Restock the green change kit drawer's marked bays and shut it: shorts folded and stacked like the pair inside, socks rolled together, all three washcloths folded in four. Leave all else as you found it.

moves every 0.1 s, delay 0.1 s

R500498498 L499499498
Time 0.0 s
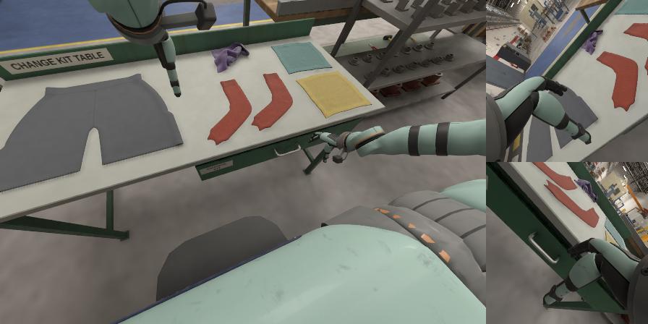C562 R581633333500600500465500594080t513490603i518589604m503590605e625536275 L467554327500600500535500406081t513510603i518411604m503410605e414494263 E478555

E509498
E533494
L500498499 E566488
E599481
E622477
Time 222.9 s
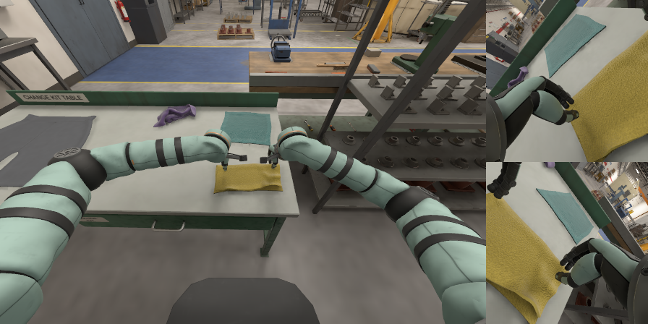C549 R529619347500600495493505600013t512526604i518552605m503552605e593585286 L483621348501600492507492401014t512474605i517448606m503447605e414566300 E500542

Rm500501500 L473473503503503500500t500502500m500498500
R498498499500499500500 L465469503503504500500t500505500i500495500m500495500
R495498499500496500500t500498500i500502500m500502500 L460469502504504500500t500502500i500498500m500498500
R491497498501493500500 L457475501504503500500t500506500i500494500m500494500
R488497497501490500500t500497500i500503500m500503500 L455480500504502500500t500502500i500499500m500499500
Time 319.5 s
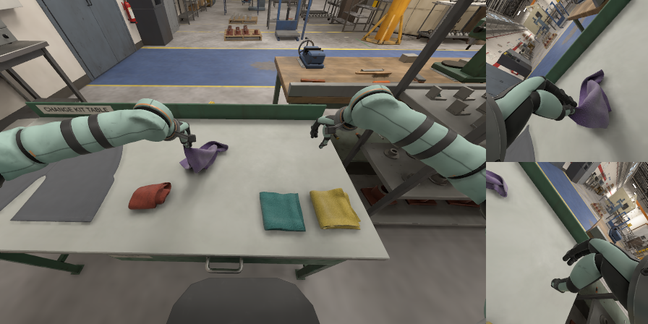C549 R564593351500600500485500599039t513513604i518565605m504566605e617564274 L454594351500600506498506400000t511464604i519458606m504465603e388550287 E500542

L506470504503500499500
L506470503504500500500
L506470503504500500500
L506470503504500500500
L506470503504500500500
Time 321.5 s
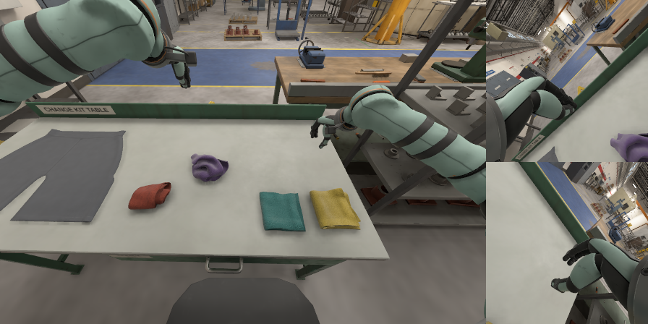C549 R564593351500600500485500599039t513513604i518565605m504566605e617564273 L463548357500597526498526403000t511462603i518460605m503461604e397531291 E500542

Lt502489494i500508496m498502499
Lt500498498i502501500m497499500
L499503499499501500500t500504500i501497501m499498501
L497508499i500496502m500498502
L493517500498503500500t499505501i500496502m499497502
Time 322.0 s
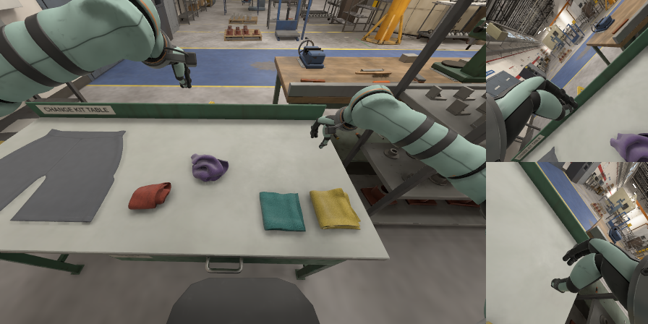C549 R564593351500600500485500599039t513513604i518565605m504566605e617564274 L463549357500597525498525403000t511461602i520461605m502459604e397531291 E500542

L489526501496504500500t499507501i501494501m499495501
L487533501495505501500t499513501i500489501m500488501
L486538501495505501500t500505501i500494501m500495500
L485540501494505500500t501507501i500489501m500493500
L485539501494506501500t501503501i499495499m501497499
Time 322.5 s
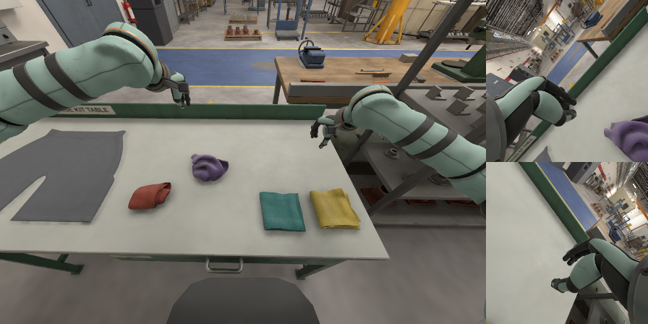C549 R564593351500600500485500599039t513513604i518565605m504566605e617564273 L458565358501598518490518402008t510472603i520452607m502450606e392540289 E500542

L486539501495506501500t501508501i499492499m501492500
L486539502495505501500t501502501i499499499m501498500
L486539502494505500500t501506501i499494500m501494500
L486539501494506500500t501502500i499498499m501498499
L487535501495505501500t501507500i499493499m501493499
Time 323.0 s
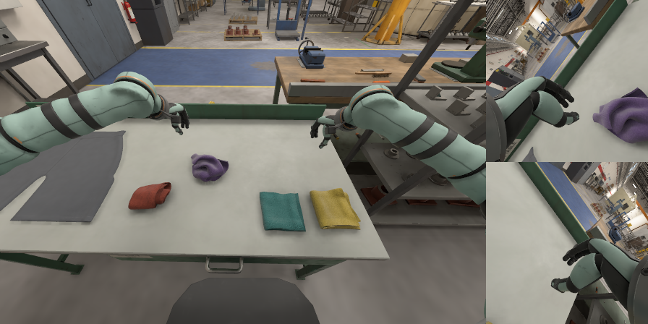C549 R564593351500600500485500599039t513513604i518565605m504566605e617564273 L450588359501600507479507402020t511477604i519444606m503444606e387550286 E500542

L489529501496504501500t501501500i499499500m500499500
L493520500t501506500i500494500m500495500
L496511499499502500500t500506500i500495500m500495500
L498504499i500495500
Lt500503500
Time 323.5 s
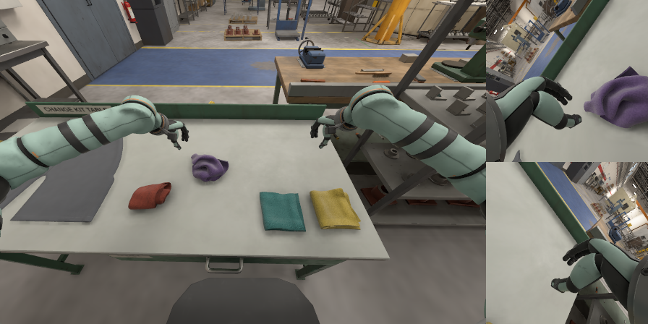C549 R564593351500600500485500599039t513513604i518565605m504566605e617564273 L445602360500600500472500404034t513484604i518437605m503437605e386557284 E500542

hold
hold
R495498499 L496497497
R488498500500501500500 L489495494
R478499500500503500500t500501500m500499500 L479493490
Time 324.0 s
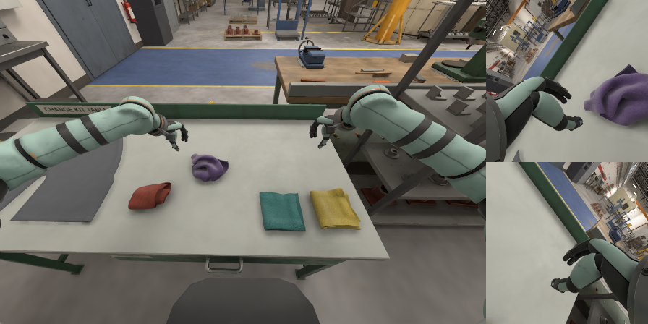C549 R563593351500600500485500599039t513513604i518565605m504566605e616564274 L443602359500600500472500404040t512487604i518435605m504435605e385557283 E500542

R469500501500503500500i500499500m500498500 L470491486
R463500501500504500500t500506500i500496500 L463489483
R459501501500505500500t500502500i500498500 L460488482
R459502502500505500500t500506500i500497500m500498500 L462489482
R461503502501505500500t501512498i500493499m500495499 L468490485
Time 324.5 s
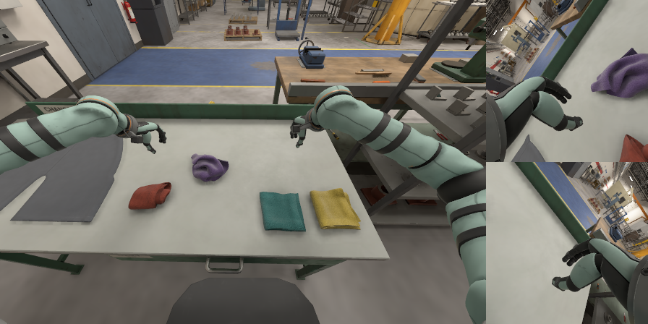C549 R544594353500600500493500600034t513517604i517563605m504564605e606565284 L425597352500600501472501404040t512487604i518435605m504435605e375551271 E500542

R462504501501504500500t500501500i500499500m500499500 L478492489
R463505502500504500500t500506499i500495500m500498500 L487495493
R465506502500505500500t499494501i500503501m500501501 L494497497
R466507501501505500500t499496501i500501501m500499501
R467508501501505501500i500502500 L501498499
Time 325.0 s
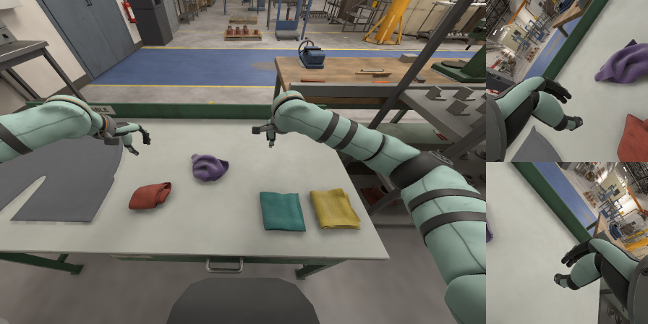C549 R523597355501600500502500600026t513521604i517559605m504561605e589567295 L416595348500600500472500404040t512487604i518435605m504435605e371546262 E500542

R468508501500505501500t500499500i500499500
R469509501500504500500i500499500m500499500
R470510501500504500500t500502500
R471510501501505500500t500501500i500499500m500499500
R471511501501505501500t500502500i500498500m500498500
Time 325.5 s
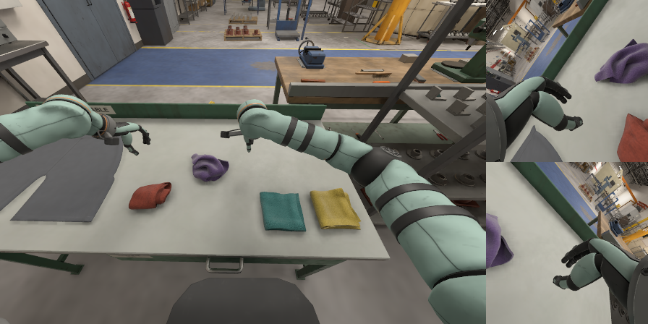C549 R505603357500600499511501599027t513520604i517559606m504560606e572569301 L416595348500600500472500404040t512487604i518435605m504435605e371546262 E500542

R472512501500505501500t500504499i500496499m500498499
R474512500500504500500t500501500i500499500m500498500
R475515500501504500500m500499500
R476518501501504501500
R480520501
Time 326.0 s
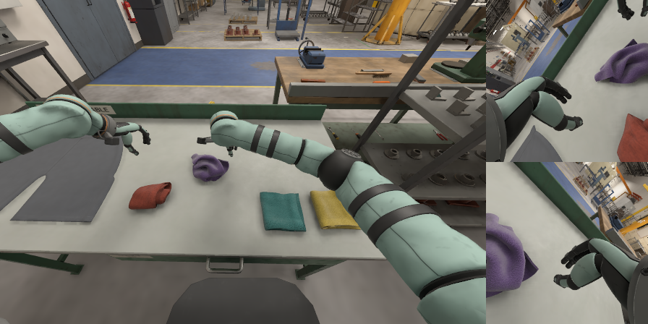C549 R490612358500600499520501598023t513521604i517557605m504558605e554571301 L416595348500600500472500404040t512487604i518435605m504435605e371546262 E500542

R484520500501501500500
R490515499501502500500
R495508499
R498503499
hold
